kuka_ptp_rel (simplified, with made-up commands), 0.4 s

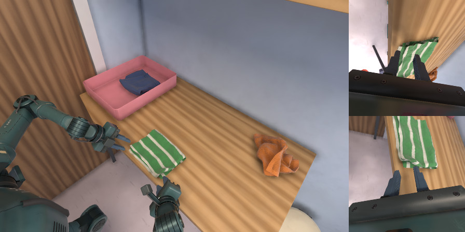R joints 89 68 -93 131 -106 34 -34, 438 -115 810, 47 65 -59, 78 0 62, 30. L joints 82 55 -78 133 -120 73 165, 444 128 811, 57 -27 -78, 81 -1 59, 30. Torso joints 181. Base. Camera 252 -340 1475, 50 47 -72, 70 -72 2

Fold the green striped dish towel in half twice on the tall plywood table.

R: PTP_REL {A1 1.18, A2 -1.46, A3 0.51, A4 -0.51, A5 0.52, A6 2.96, A7 2.04}
R: GRIP(27.1)
L: PTP_REL {A1 0.66, A2 -1.00, A3 0.20, A4 -1.40, A5 1.96, A6 1.14, A7 -0.28}
L: GRIP(27.5)
